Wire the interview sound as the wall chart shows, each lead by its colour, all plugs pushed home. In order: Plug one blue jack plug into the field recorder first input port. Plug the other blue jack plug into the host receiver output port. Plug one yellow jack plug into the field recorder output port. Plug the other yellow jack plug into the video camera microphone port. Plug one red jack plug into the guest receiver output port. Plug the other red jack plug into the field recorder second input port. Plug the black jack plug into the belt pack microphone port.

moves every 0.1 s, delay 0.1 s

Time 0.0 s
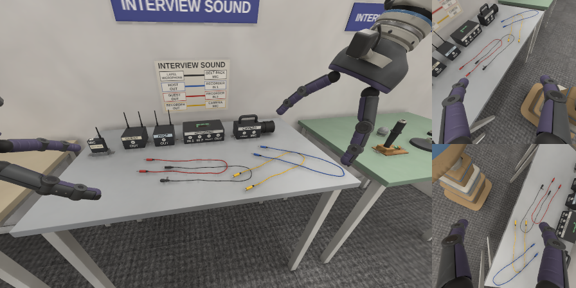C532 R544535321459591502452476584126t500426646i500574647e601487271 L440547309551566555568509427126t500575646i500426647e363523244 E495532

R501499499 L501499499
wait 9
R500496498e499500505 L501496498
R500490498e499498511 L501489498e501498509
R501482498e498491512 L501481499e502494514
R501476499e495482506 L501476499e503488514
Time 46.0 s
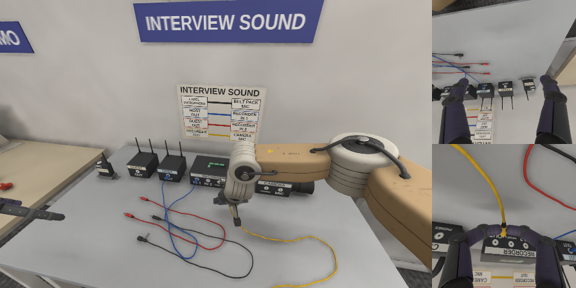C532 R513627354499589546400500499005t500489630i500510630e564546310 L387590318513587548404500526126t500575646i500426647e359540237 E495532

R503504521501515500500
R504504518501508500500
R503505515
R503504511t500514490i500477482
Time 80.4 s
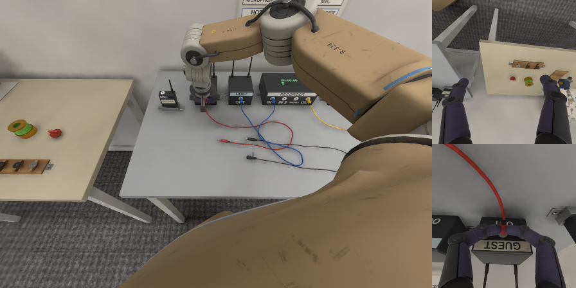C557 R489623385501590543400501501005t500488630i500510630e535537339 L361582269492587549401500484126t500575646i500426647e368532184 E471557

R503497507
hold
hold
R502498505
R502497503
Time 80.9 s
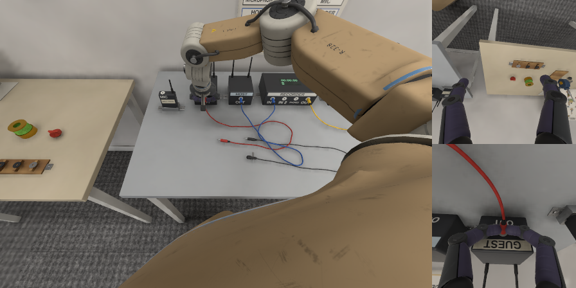C557 R489623385501590543400501501005t500488630i500510630e535537339 L361582269492587549401500484126t500575646i500426647e368532185 E471557

hold
hold
hold
R502498500
R501499498
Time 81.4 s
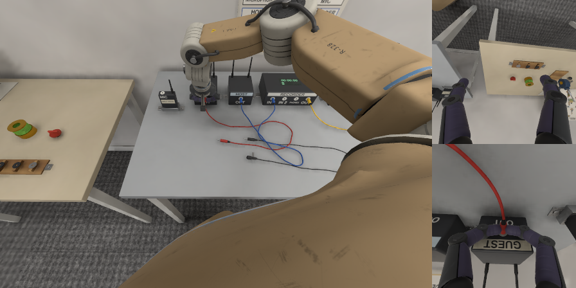C557 R489623385501590543400501501005t500488630i500510630e535537339 L361582269492587549401500484126t500575646i500426647e368532184 E471557

hold
Rt500512492i500482488
Rt500504498i500493497
Rt500499500i500501500
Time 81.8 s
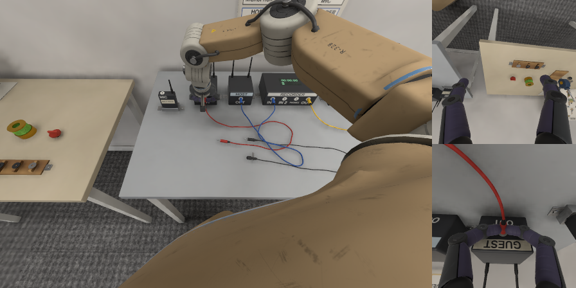C557 R489623384501590544400501501005t500488630i500510630e535537338 L361582269492587549401500484126t500575646i500426647e368532183 E471557

R502499499t500497500i500503500
R502499500t500495500i500506500
Rt500494500i500508500
Rt500497500i500506500
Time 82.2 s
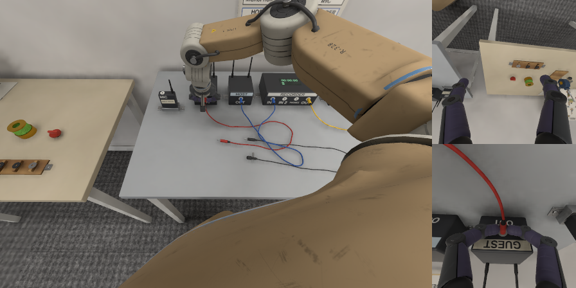C557 R489623384501590544400501501012t500484630i500513630e535537338 L361582269492587549401500484126t500575646i500426647e368532183 E471557

Ri500503500
hold
R501498499
R501495497
R502491495
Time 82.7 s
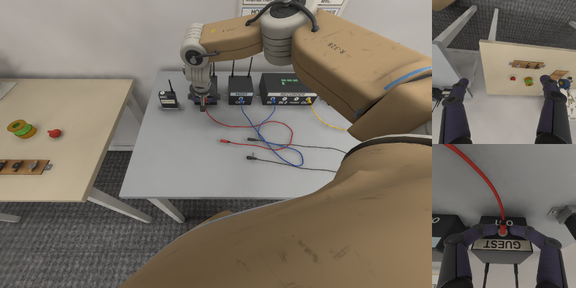C557 R489623384501590544400501501019t500482630i500517630e535537338 L361582269492587549401500484126t500575646i500426647e368532183 E471557

R502486491
R502482487500499500500
R505483483500493500500
R510487481500486500500
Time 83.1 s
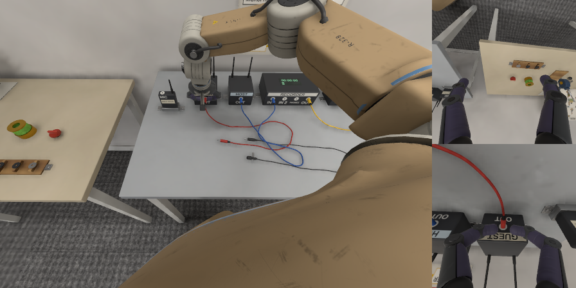C557 R489617380500590544400501499018t500482630i500517630e537534339 L361582269492587549401500484126t500575646i500426647e368532183 E471557

R513491480500479500500e533487507
R516493478500474500500
R518495476500472500500
R520496474500472501500
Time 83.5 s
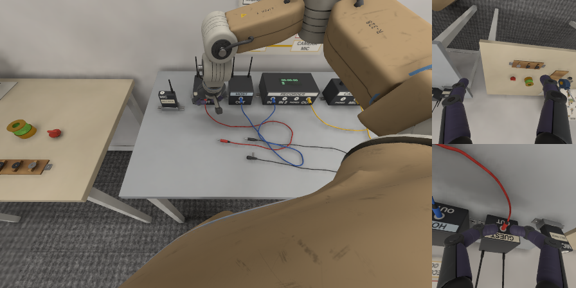C557 R494613371486589543406501467018t500482630i500517630e551529342 L361582269492587549401500484126t500575646i500426647e368532183 E471557

R521498472500472501500
R522500471500472501500
R523502468499471500500
R524503467499472501500
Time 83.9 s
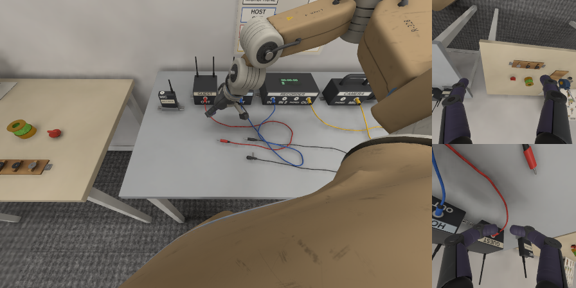C557 R503613359469589534427500432018t500482630i500517630e571529342 L361582269492587549401500484126t500575646i500426647e368532183 E471557

R524505465500471501500
R524508465500472501500
R520509470500476501500e533508486
R515509477499481501500
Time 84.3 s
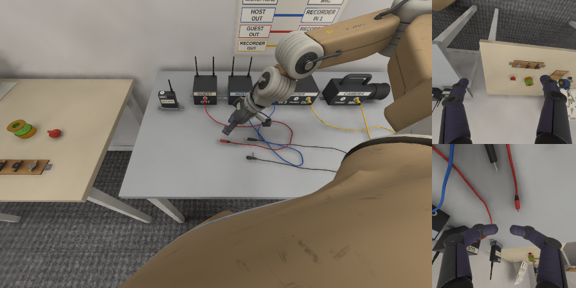C557 R512616344457588519460500408018t500482630i500517630e591533337 L361582269492587549401500484126t500575646i500426647e368532183 E471557

R509509485499486501500
R506508490500490500500
R504505495500494500500
R502503498500497500500
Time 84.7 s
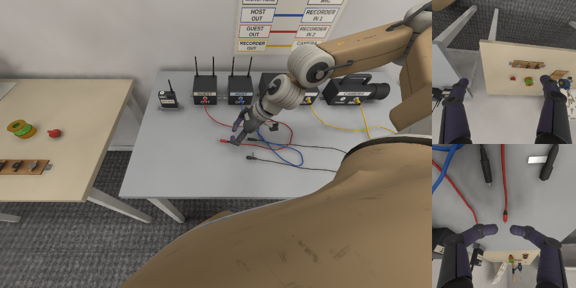C557 R515620338454588510479500402018t500482630i500517630e598536333 L360582269492587549401500484126t500575646i500426647e368532184 E471557

R501501499
R501500499500499500500
hold
hold
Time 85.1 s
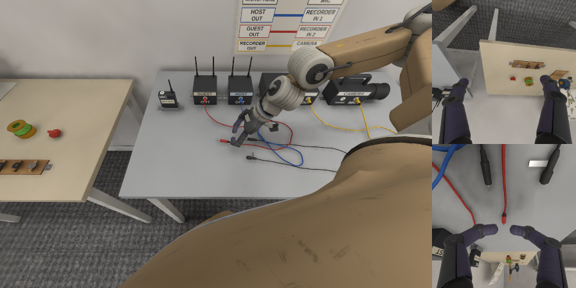C557 R515621338454588509481500402018t500482630i500517630e598537333 L361582269492587549401500484126t500575646i500426647e368532184 E471557

hold
hold
hold
R500498500
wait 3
R496504500
R492508501
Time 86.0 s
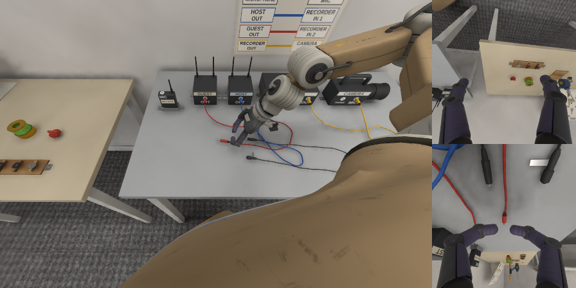C557 R515621338454588509481500402018t500482630i500517630e598536333 L361582269492587549401500484126t500575646i500426647e368532183 E471557

R488512502
R487514501500501501500
R490514500
R494512500t500506500i500495500
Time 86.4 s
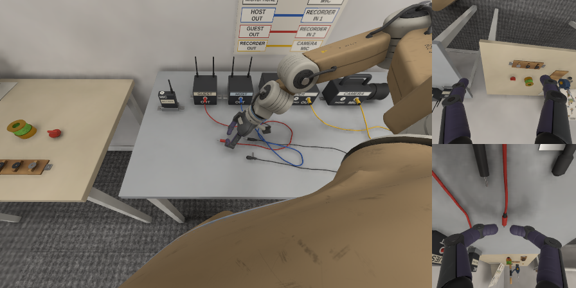C557 R510626338453588509480500402018t500482630i500517630e592539336 L361582269492587549401500484126t500575646i500426647e368532183 E471557

R497510499
R500508499500500500500
R501506499t500503500i500495500
R501505499t500503500i500495500
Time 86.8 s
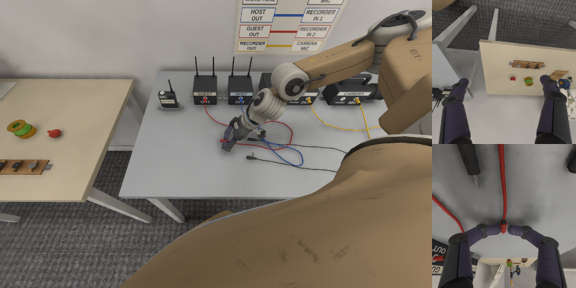C557 R508631339453588509480500402009t500488630i500513630e590542337 L361582269492587549401500484126t500575646i500426647e368532183 E471557

R501503500t500498500i500499500
Rt500504497i500491495
Rt500510493i500482488
Rt500515490i500476483
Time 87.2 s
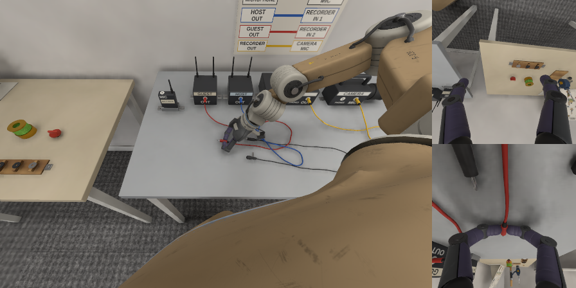C557 R508632339453588509480500402006t500488629i500511630e589543337 L361582269492587549401500484126t500575646i500426647e368532184 E471557

hold
R502502499
hold
Rt500515490
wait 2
R502499499
R502495499
R501489500
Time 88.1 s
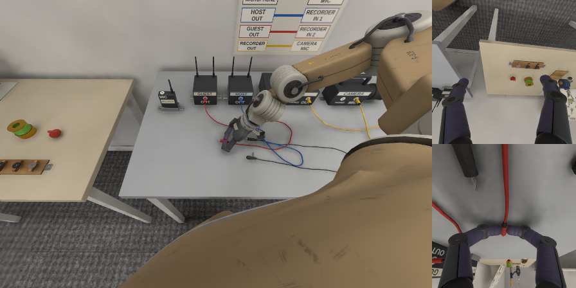C557 R508632339453588509480500402005t500489629i500511630e590543337 L361582269492587549401500484126t500575646i500426647e368532184 E471557

R501483500t500512492i500480486
R501477499t500509495i500485491
R503475500500501500500t500506496i500488493e503482500
R511478506500506500500t500507496i500487492e510486496
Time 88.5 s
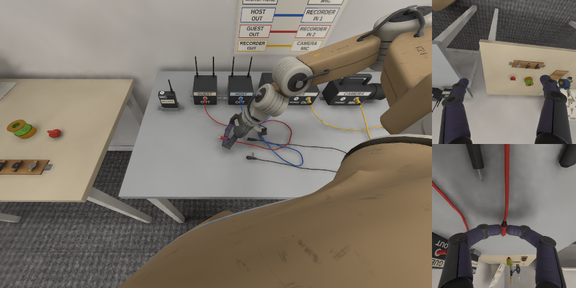C557 R508626338453588509480500402005t500489629i500510630e591540337 L361582269492587549401500484126t500575646i500426647e368532183 E471557

R522483512500512499500t500509494i500485490e518491492
R532486518500519500500t500508496i500487492e525493486
R540487522500524500500e529494482
R542489522500525500500t500509494i500485490e529499482
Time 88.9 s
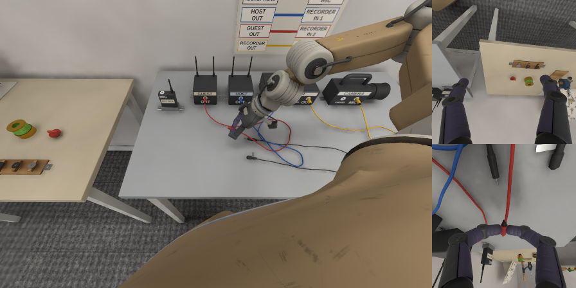C557 R517618344456588517463500407005t500489629i500510630e599534332 L361582269492587549401500484126t500575646i500426647e368532183 E471557

R543492521500525499500t500511493i500482488
R543495519500525499500t500512492i500480486
R542496518500526499500t500514491i500478484
R541498517500525500500t500516489i500476481
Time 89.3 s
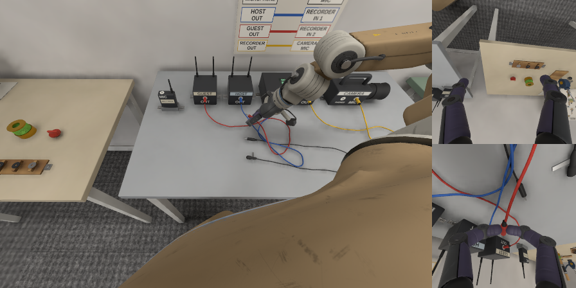C557 R535614353465588532432499427005t500489630i500510630e611535323 L360582269492587549401500484126t500575646i500426647e368532184 E471557

R541501517500525500500
R540503516500526499500t500515490i500476483
R539505514500525499500t500513492i500480487
R538507515500525499500t500514490i500477484
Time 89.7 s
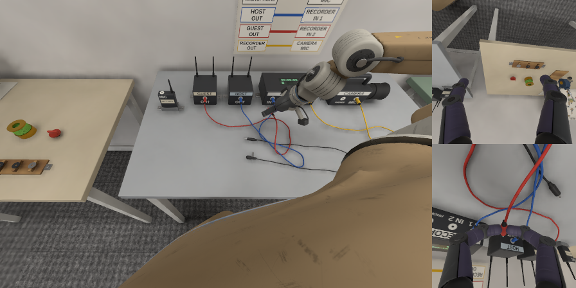C557 R553615361479588542409499458005t500489630i500511630e617536317 L360582269492587549401500484126t500575646i500426647e367532184 E471557

R537509515500525499500t500514491i500478485
R530510514500521499500t500511493i500482488
R523510513500516500500t500513492i500480486
R515510512500509500500t500514490i500477483
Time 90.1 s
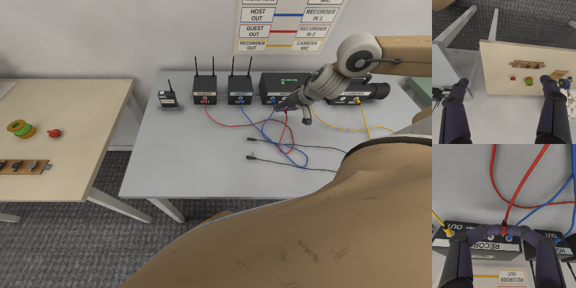C557 R568619368495589546400499491005t500489630i500510631e618537315 L360582269492587549401500484126t500575646i500426647e367532184 E471557

R510508511t500511493i500482488
R505505508t500508495i500487492
R502502505
hold
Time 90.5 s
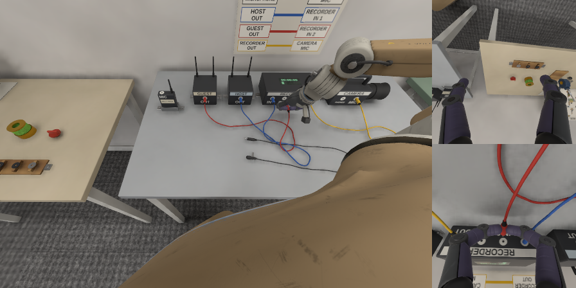C557 R573623373499589546400500499005t500489630i500510631e617538316 L360582269492587549401500484126t500575646i500426647e367532184 E471557

hold
hold
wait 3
R500498502
R499497506499500500500
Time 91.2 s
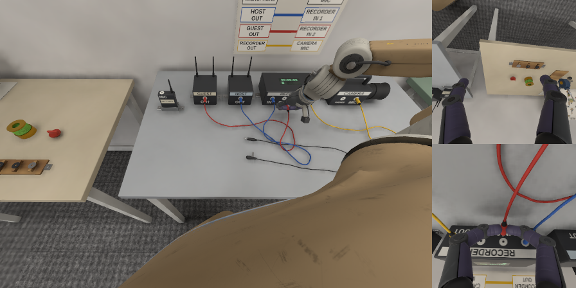C557 R573623373499589546400499499005t500489630i500510631e617538316 L360582269492587549401500484126t500575646i500426647e367532184 E471557

R499497507
R499498507499500499500
R500498506
R500498507499500500500
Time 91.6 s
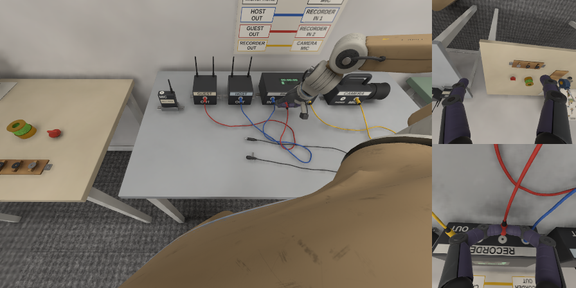C557 R572623377500589545400500499005t500489630i500510631e615538319 L360582269492587549401500484126t500575646i500426647e367532184 E471557

R500498505
R501498504
R501498503e497497504
R500499503e497497504
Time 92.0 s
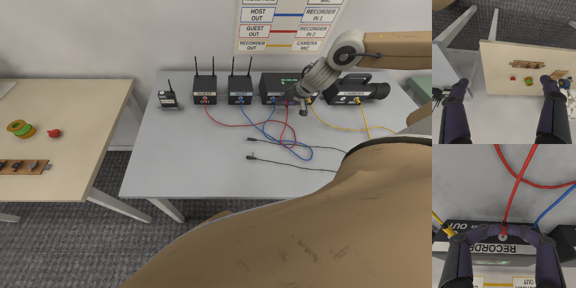C557 R573623379500590544400500499005t500489630i500510631e614537320 L360582269492587549401500484126t500575646i500426647e367532184 E471557

R500499503e497498504
R501499503
R500498504
R500498505t500509494i500484489
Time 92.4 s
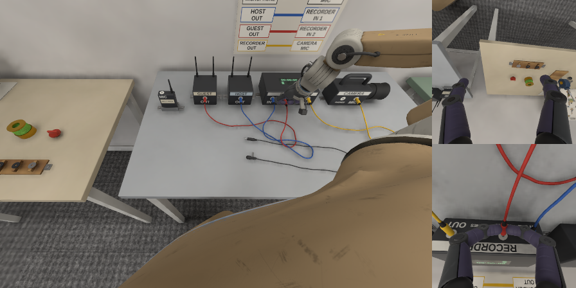C557 R573623381500590544400500499005t500489630i500510631e613536321 L360582269492587549401500484126t500575646i500426647e367532184 E471557

R500498506t500511493i500482487
R500498507t500513492i500480486
R500498506t500514490i500477483
R500497507501500500500t500516489i500475481
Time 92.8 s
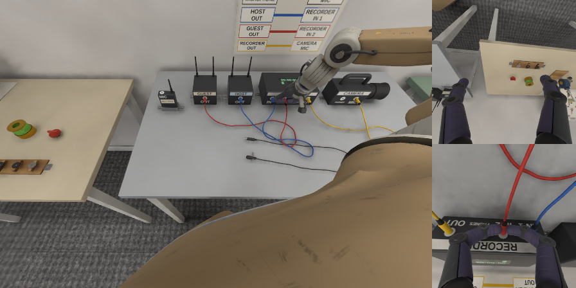C557 R573623382500590543400500499005t500489630i500510630e612536322 L360582269492587549401500484126t500575646i500426647e367532184 E471557

R500497508t500517488i500474480
R500497509
R500497510
R500497509
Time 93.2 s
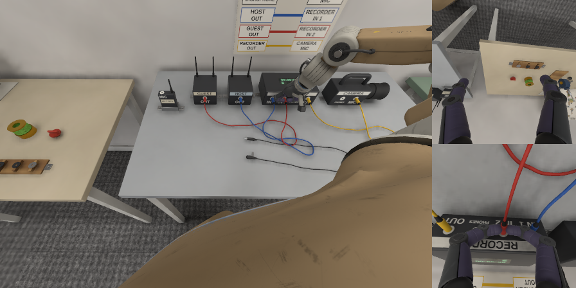C557 R573623384500590543400501499005t500489630i500511630e611536323 L360582269492587549401500484126t500575646i500426647e367532185 E471557

hold
hold
R500496506
R500496504
hold
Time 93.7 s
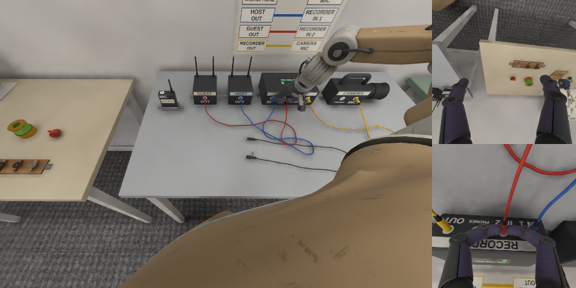C557 R573623384500590543400501499005t500489630i500511630e611536324 L360582269492587549401500484126t500575646i500426647e367532185 E471557

hold
hold
R500497501
R500498498
R500498497
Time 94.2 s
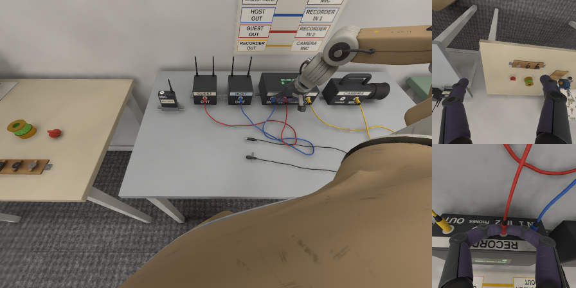C557 R573623384500590544400501499005t500489630i500510631e612536323 L360582269492587549401500484126t500575646i500426647e367532184 E471557

Rt500513491i500480486
R500499498t500505497i500492496
Rt500499500i500501500
R501498499t500497500i500503500
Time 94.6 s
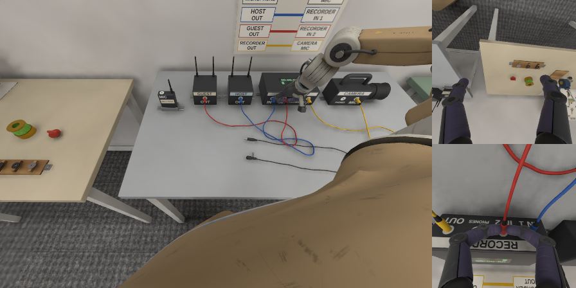C557 R573623383500590544400500499005t500489630i500510631e612536322 L361582269492587549401500484126t500575646i500426647e367532183 E471557

Rt500494500i500506500
R500499500t500493500i500507500
Rt500496500i500505500
Ri500502500
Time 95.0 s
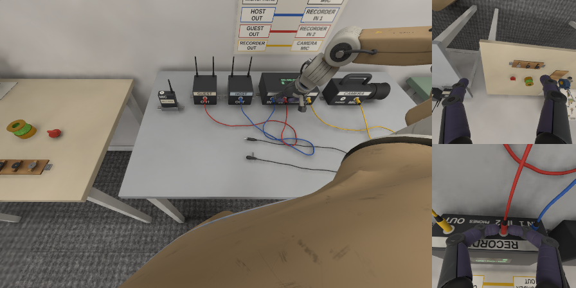C557 R573623383500590544400500499015t500483630i500515631e612536322 L360582269492587549401500484126t500575646i500426647e367532184 E471557

hold
R501498498t500501500
R501495497
R500491495
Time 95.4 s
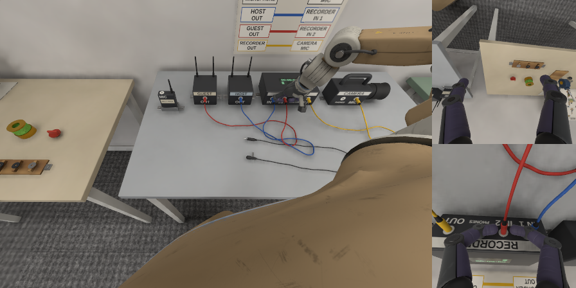C557 R573622383500590544400500499018t500482630i500517631e612536322 L360582269492587549401500484126t500575646i500426647e368532184 E471557

R500486490
R500482487500499500500
R496483485500493500500
R491488484500487500500
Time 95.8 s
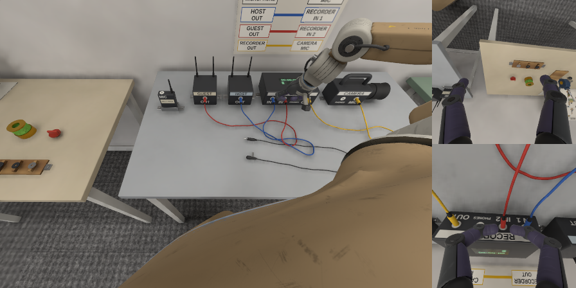C557 R572617379499590544400500497018t500483630i500517631e615536319 L361582269492587549401500484126t500575646i500426647e368532184 E471557

R485491484500481500500
R482493483500477500500
R481494482500474500500
R479495481500473501500
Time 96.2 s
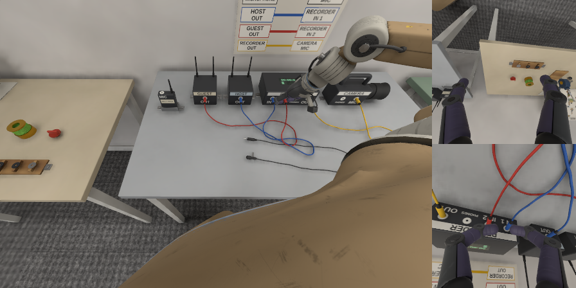C557 R565613372486590542405501468018t500483630i500517631e618536315 L360582269492587549401500484126t500575646i500426647e367532184 E471557

R479497480500474501500
R480498479500474501500
R480499476500474501500
R480501474500474501500
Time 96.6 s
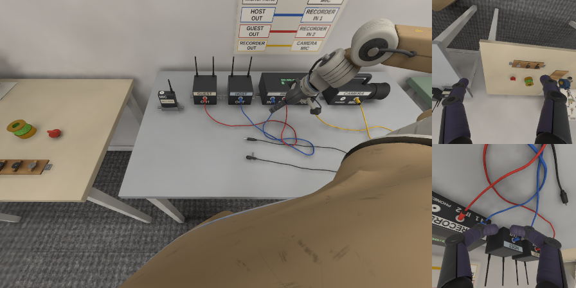C557 R556612364470589534425500434018t500483630i500517631e621537312 L360582269492587549401500484126t500575646i500426647e367532184 E471557

R480502472500474501500
R481503471500475501500
R482505469500474501500
R483507469500475501500
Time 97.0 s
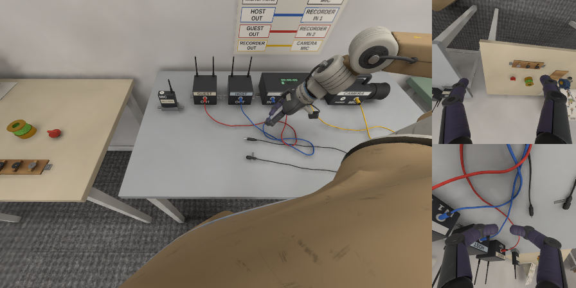C557 R547614351459589521455500411018t500483630i500517631e621538311 L360582269492587549401500484126t500575646i500426647e367532184 E471557

R487509473500478501500
R491509480500482501500
R495508487500487500500
R498506491500491500500
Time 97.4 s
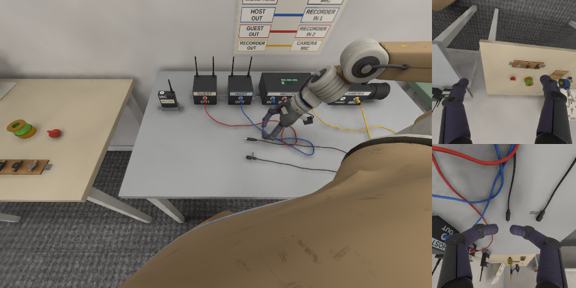C557 R541618341454589508484500401018t500483630i500517631e620538313 L360582269492587549401500484126t500575646i500426647e367532184 E471557

R500504495500495500500
R500502498500497500500
hold
hold
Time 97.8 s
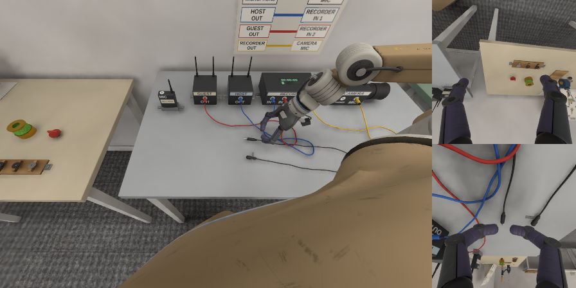C557 R541620339454589504492500400018t500483630i500517631e619538314 L360582269492587549401500484126t500575646i500426647e367532184 E471557

hold
R496503500500502500500
R491508500500503501500
R488512500500504500500
R487514500500504500500
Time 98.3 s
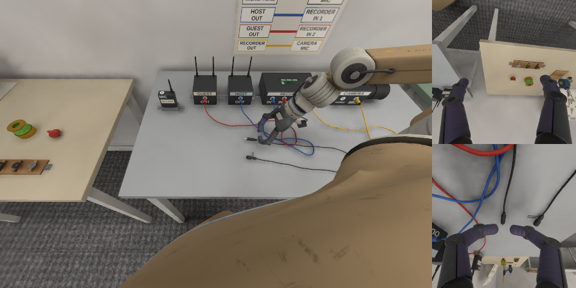C557 R538623340454588505489500401018t500483630i500517631e618538316 L360582269492587549401500484126t500575646i500426647e367532184 E471557

R490514500
R493513500500501501500t500505500i500495500
R497510500500501500500
R499508499i500495500
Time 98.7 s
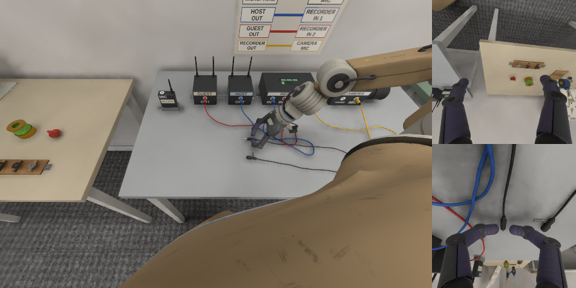C557 R534629340454588506486500401014t500485630i500515631e613540321 L361582269492587549401500484126t500575646i500426647e368532184 E471557

R500506499t500503500i500495500
R501505499t500503500i500495500
R501503499t500499500i500499500
Rt500504496i500490494
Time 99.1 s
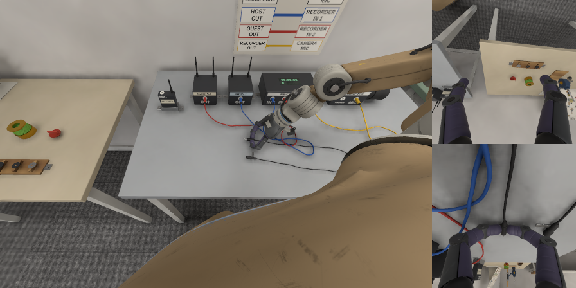C557 R534632340454588507486500401006t500488630i500511631e612541322 L360582269492587549401500484126t500575646i500426647e368532184 E471557

Rt500510492i500481487
Rt500515489i500476482
R502502500t500515490i500476483
hold
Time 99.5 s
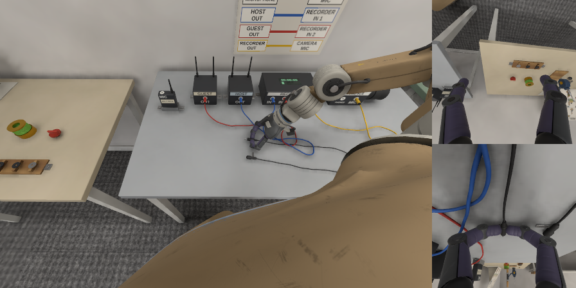C557 R533632340454588507485500401006t500488628i500511629e612541323 L360582269492587549401500484126t500575646i500426647e368532184 E471557

hold
R502499500
R502495500
R501489500
R501483499t500513492i500480486
R501477498t500509495i500485491
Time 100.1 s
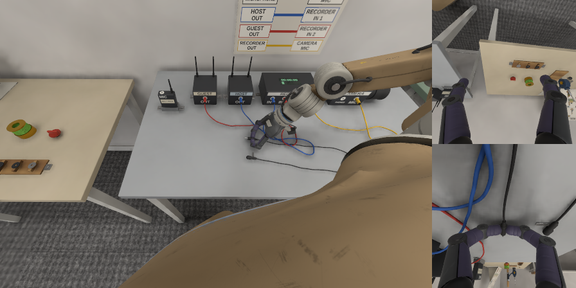C557 R534630340454589507485500401005t500488629i500510630e612541322 L360582269492587549401500484126t500575646i500426647e368532184 E471557

R499474499501499500500t500507497i500489494
R493477502504495499500t500507496i500487493
R487481505508491498500t500509494i500485490
R479480506513487496500t500509495i500485491
